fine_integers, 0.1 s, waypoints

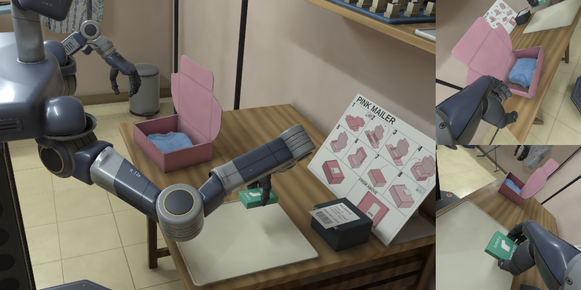R 532 -273 912, 0 -1 -100, -4 100 -1, 47, tips 15 16 124, 20 78 125, 4 78 125, -12 78 122, -27 73 109. L 312 377 960, -1 0 -100, -85 53 0, 35, tips 15 -22 124, 21 -71 125, 4 -72 125, -12 -72 122, -28 -74 109. Base. Camera 47 -1132 1596, 34 81 -49, 93 -36 5
53204,-27330,91200,609,-31408,108,4747,1541,1583,12435,2002,7830,12524,406,7828,12527,-1250,7788,12186,-2740,7315,10931,31234,37690,95966,15167,-27431,-6,3509,1499,-2151,12436,2100,-7139,12502,392,-7181,12495,-1230,-7169,12182,-2753,-7424,10930,0,0,0

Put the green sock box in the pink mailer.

52960,-24304,91430,140,-31387,-13,3313,1644,5882,10939,1986,5155,11832,424,6378,12109,-1174,7129,12086,-2741,7298,10930,31255,37663,95956,15002,-27495,-9,3555,1488,-2160,12435,2081,-7181,12520,389,-7179,12499,-1278,-7149,12158,-2751,-7408,10928,-34,19,1
